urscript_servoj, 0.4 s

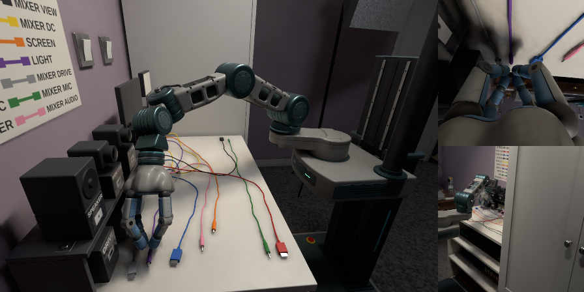R joints 16 -40 57 57 -41 41 -81, 663 350 53, 3 56 -83, -76 55 34, 13, tips 0 -16 157, 16 0 158, 0 16 158, -16 0 158. Torso joints 543. Base. Camera 553 721 430, -10 -91 -40, -99 10 1
servoj([0.2747, -0.6974, 0.9971, 0.9939, -0.7134, 0.7099, -1.4060])
rq_move(235)
set_thumb([0.000, -0.016, 0.157])
set_index([0.016, 0.000, 0.158])
set_middle([0.000, 0.016, 0.158])
set_ring([-0.016, 0.000, 0.158])
set_torso([0.543])
set_base([0.000, 0.000, 0.0000])

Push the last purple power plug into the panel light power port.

servoj([0.2734, -0.6946, 1.0539, 0.9881, -0.6950, 0.6741, -1.4617])
set_index([0.016, 0.000, 0.157])
set_ring([-0.016, 0.000, 0.157])
set_base([0.000, 0.000, -0.0004])
